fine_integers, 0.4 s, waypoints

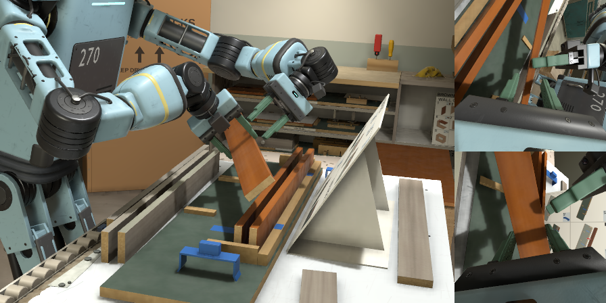R 455 -29 156, 49 53 -69, 69 25 68, 60. L 485 27 188, -53 -56 -64, -64 -23 73, 45. Base. Camera 799 -1407 494, -25 94 -25, 96 27 5
45500,-2923,15577,14257,23510,11482,5954,48531,2685,18789,19584,-11636,-2387,4454,0,0,0

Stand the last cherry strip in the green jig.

45462,-2934,15665,14259,23495,11525,4974,46724,843,16633,19582,-11629,-2389,3154,-63,47,0
